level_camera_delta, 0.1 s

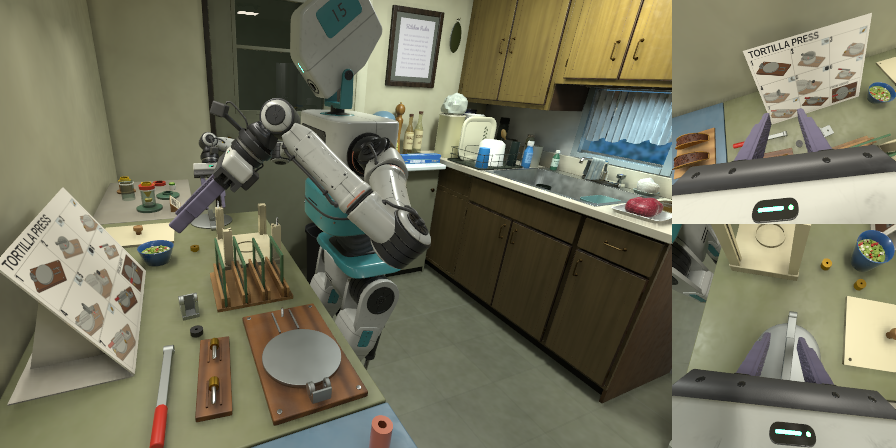R -442 478 1325, 19 86 -46, -92 0 -39, 50. L -273 254 628, -69 71 -15, -21 0 98, 50. Base. Camera 1398, 2 37 93, 100 -5 0

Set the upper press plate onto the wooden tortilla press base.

R490503507 B500500500
